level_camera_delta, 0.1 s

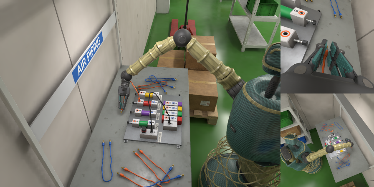R -175 1030 1090, -16 62 -77, -98 -4 17, 13. Base. Camera 1078, -3 64 77, 100 4 0

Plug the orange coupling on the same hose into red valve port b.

R507477499502475508487 B500500500
